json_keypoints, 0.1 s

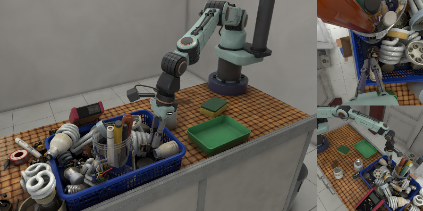R 516 297 101, 29 2 -96, 12 -99 2, 3. Camera 751 774 508, -40 -77 -50, -88 47 -2
{"arm": {"points": [480.6, 295.0, 215.7, 514.3, 308.3, 100.7, 517.1, 285.4, 101.2]}}

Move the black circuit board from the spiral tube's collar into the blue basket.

{"arm": {"points": [484.6, 298.0, 200.6, 518.5, 309.8, 85.7, 520.9, 289.9, 86.1]}}
